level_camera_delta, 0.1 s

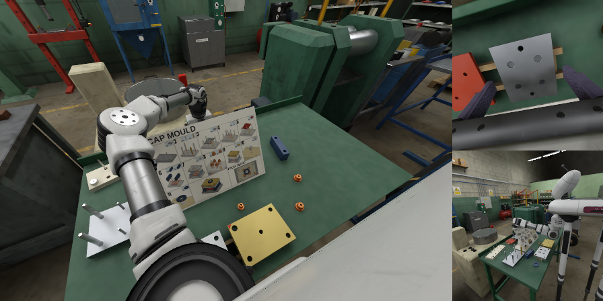R -124 539 614, -1 100 1, 90 0 43, 110. Base. Head -26 47. Camera 606, 0 73 68, 100 0 0

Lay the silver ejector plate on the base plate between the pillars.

R499522498
